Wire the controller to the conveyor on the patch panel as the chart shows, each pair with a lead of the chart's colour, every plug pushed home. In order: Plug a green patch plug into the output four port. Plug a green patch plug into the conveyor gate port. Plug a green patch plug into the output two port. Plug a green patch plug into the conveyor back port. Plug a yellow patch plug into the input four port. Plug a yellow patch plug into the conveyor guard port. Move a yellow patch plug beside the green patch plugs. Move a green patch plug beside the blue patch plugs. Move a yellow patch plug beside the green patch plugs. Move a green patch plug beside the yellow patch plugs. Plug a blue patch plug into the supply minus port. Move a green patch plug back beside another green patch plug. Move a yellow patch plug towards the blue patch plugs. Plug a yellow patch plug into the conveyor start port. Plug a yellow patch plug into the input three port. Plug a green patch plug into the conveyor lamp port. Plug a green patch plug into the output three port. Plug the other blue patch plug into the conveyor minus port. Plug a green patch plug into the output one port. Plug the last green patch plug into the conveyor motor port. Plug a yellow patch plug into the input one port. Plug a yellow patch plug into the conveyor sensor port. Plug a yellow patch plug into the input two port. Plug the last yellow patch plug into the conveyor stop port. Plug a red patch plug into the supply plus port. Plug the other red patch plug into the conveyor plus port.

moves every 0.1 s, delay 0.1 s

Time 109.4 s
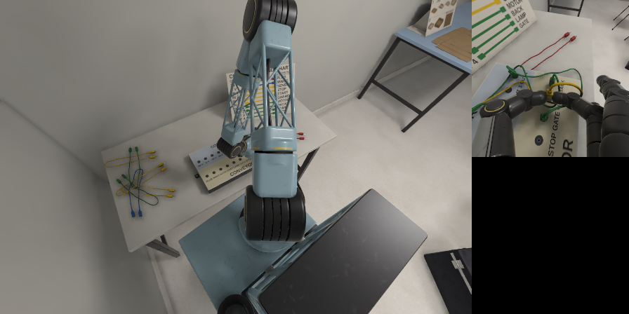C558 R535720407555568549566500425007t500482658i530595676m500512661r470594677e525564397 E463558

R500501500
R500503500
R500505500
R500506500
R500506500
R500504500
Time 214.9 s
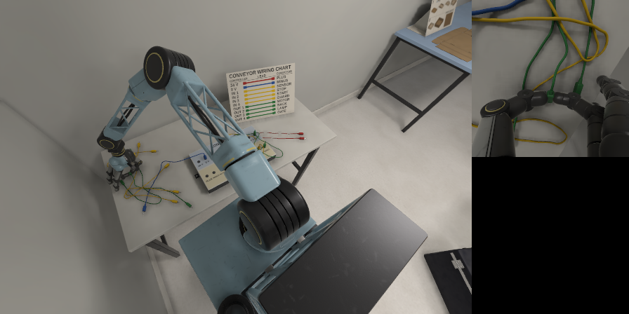C558 R361739374489599487436483425007t500484656i530594676m500514660r470594676e454593385 E463558

hold
Rt500507497m500487494
Rt500500499m500499500
Rt500499500m500500501
Rt500499500m500500499
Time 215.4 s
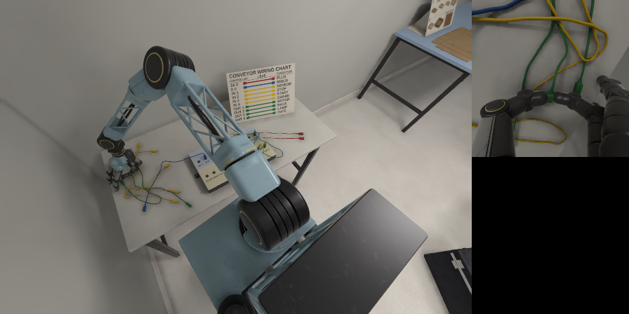C558 R361739374489599487436483425009t500483657i530594676m500515661r470594676e454592385 E463558

Rt500499500m500500499
Rt500499500i500502499m500501499r500502499
Rt500495501i500506498m500505499r500506498
Rt500491501i500518491m500508499r500517491
Rt500492501i500520489r500520489
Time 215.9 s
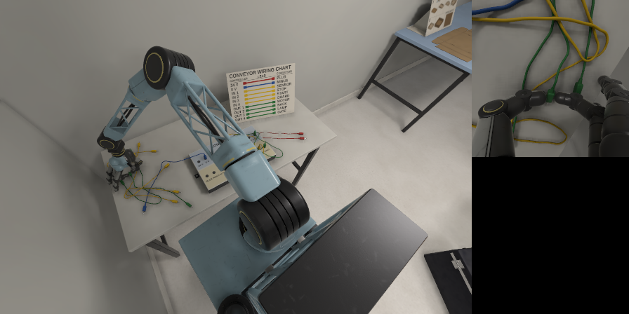C558 R361739374489599487436483425018t500478657i530601673m500520660r470601673e454593385 E463558

Rt500496501i500518488m500503500r500519488
Rt500500501i500514490r500514490
Rt500501500i500510492m500499500r500509493
Rr500505495
Rt500501500i500503497
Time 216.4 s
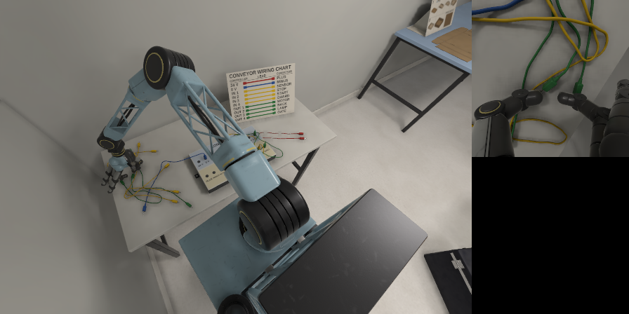C558 R361739374489599487436483425024t500475658i530623659m500522660r470622659e454593385 E463558

Rr500503497
hold
R500498500r500505496
R500495500r500505496
R500488500
